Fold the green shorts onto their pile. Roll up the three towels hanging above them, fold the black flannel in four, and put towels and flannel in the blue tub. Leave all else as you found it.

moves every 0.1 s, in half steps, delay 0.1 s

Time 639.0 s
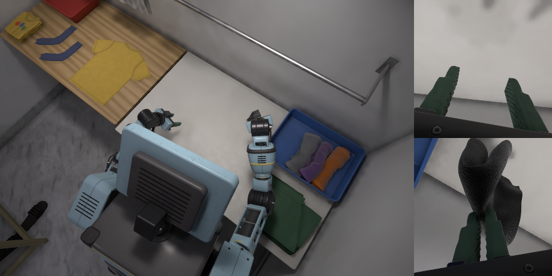C570 R553768363516583554407531480008e545761266 L445788374545582536438500578056e375786308

R533476512504480487500
R531474513503480487500
R531476511503482487500
R539484507503484487500
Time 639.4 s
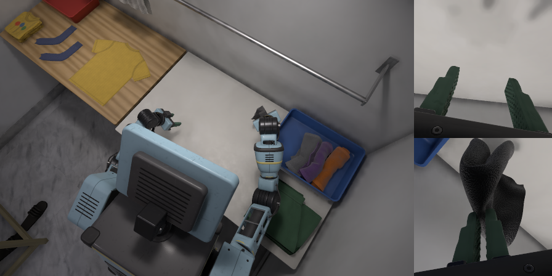C570 R560762365515580558414540468008e550756266 L445788374545582536438500578056e375786308

R548494502503484485500
R552498500503484485500
R552498500503484485500
R552496500503486485500
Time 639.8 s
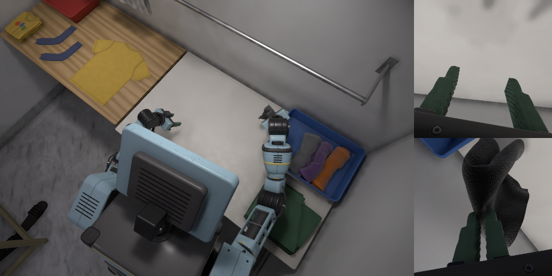C570 R570761366517577561423549459008e554754264 L446789374545582536438500578056e375786308

R552498500503486485500
R552500500503486485500
R552500500503484485500
R552498500503484485500
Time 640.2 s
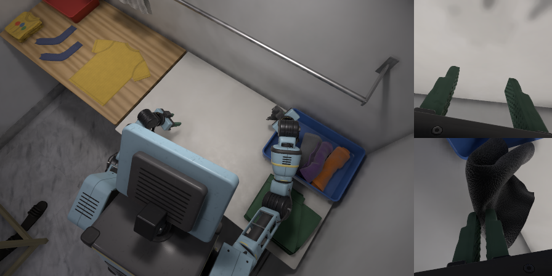C570 R583761366518574565435559451008e560751260 L445789374545582536438500578056e375786308

R552496500503486485500
R552498500503486485500
R550500501503486485500
R548510502504488487500
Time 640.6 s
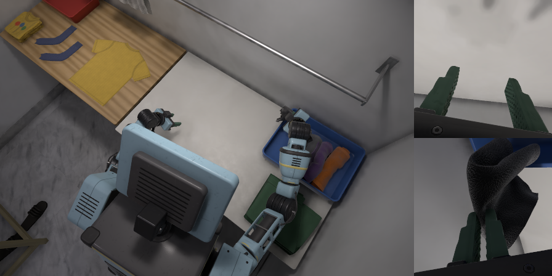C570 R593760366519571568446566447008e563749259 L445788374545582536438500578056e375786308

R544520502505492488500
R540528504507494487500
R540528504507496487500
R540528504507496487500
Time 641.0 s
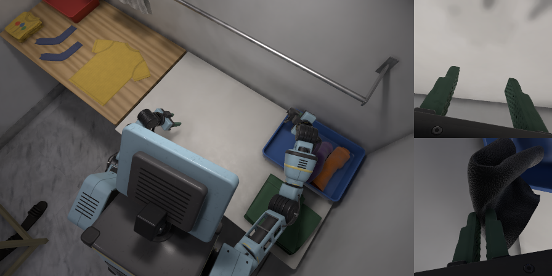C570 R602765366521566572456572447008e564749257 L445789374545582536438500578056e375786308

R538526503508494489500
R523516502505496493500
hold
L500500500
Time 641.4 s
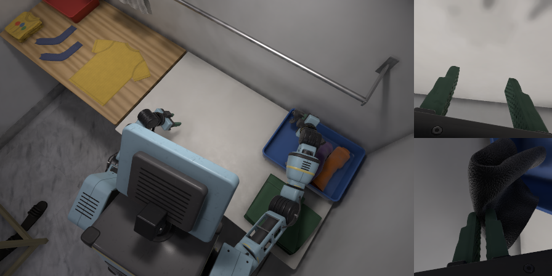C570 R609769367523562575462577449008e565750256 L446789374545582536438500578056e375786308

hold
hold
R500500500
hold
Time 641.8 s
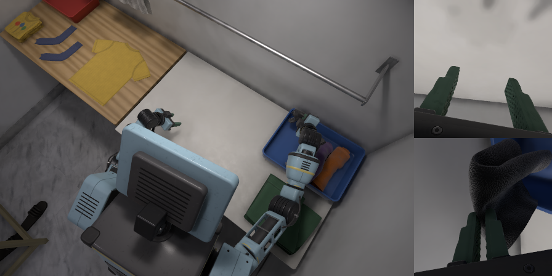C570 R608769367523562575462577449008e565750256 L446789374545582536438500578056e375786308

hold
hold
hold
hold
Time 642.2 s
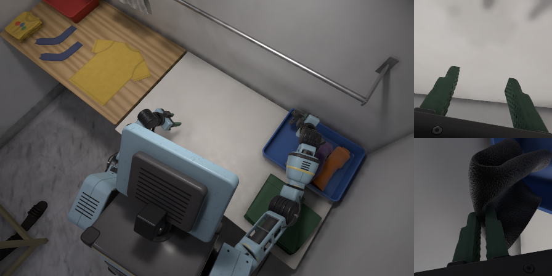C570 R608769367523562575462577449008e565750256 L446789374545582536438500578056e375786308

hold
hold
hold
hold
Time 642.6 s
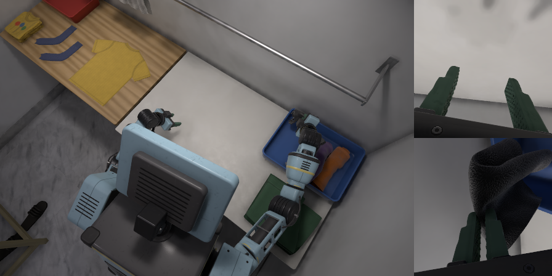C570 R608769367523562575462577449008e565750256 L446789374545582536438500578056e375786308

hold
hold
hold
hold
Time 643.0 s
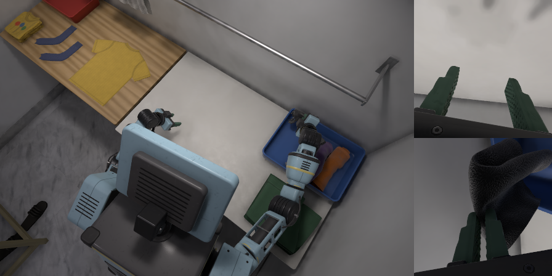C570 R608769367523562575462577449008e565750256 L446789374545582536438500578056e375786308

hold
hold
hold
hold
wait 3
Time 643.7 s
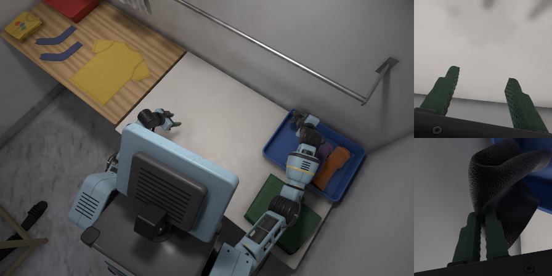C570 R608769367523562575462577449008e565750256 L446789374545582536438500578056e375786308

hold
R508512498502500499500
R516524496503500496500
R522532495503500496500
R520530494505500497500
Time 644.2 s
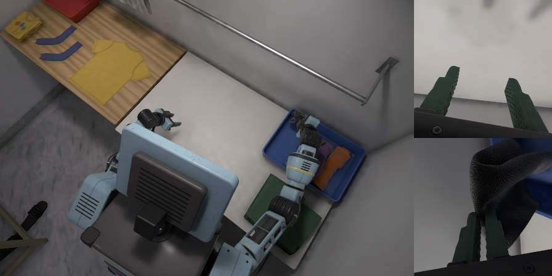C570 R610771366524561576462577449008e565751256 L446789374545582536438500578056e375786308

R511534495504500498500
R501538493
R495538494
R493540490
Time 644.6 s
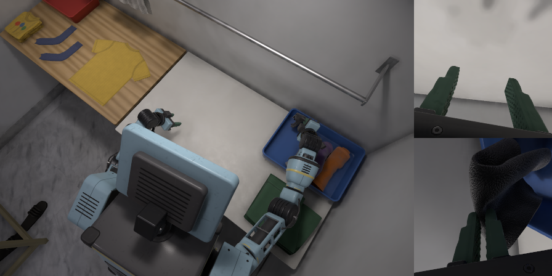C570 R613778365525559577463579451008e564754254 L446789374545582536438500578056e375786308

R486532482498500501500
R479526472495500503500
R474522466494500505500
R474522466494500505500
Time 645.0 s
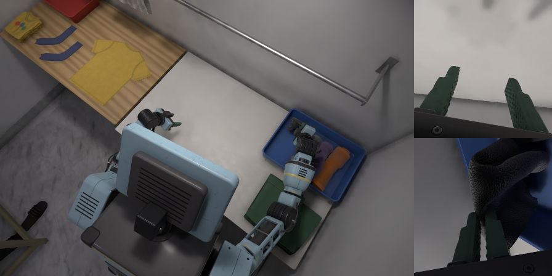C570 R610786361524561575462578449008e564760250 L446789374545582536438500578056e375786308

R474522466494498505500
R476522467493498504500
R479526472493500504500
R482526478492500506500
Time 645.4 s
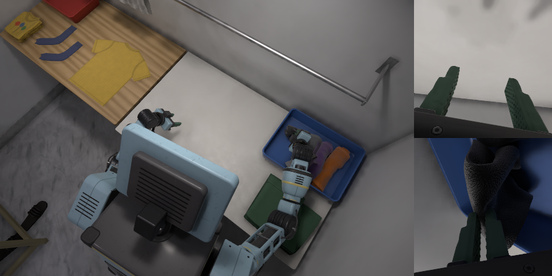C570 R603791353521566572460573445008e566766241 L446789374545582536438500578056e375786308

R483526480490500507500
R485526479490500507500
R485526479490500507500
R483526480492498506500
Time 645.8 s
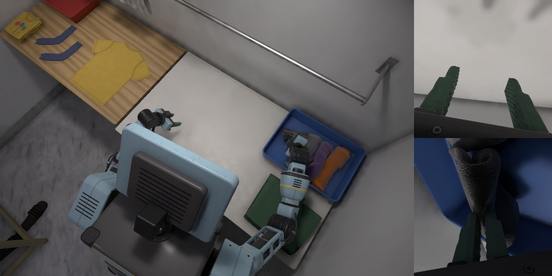C570 R600797349518571568456568441008e565768239 L446789374545582536438500578056e375786308

R483526480492498506500
R485524480492500506500
R492516488493500504500
hold
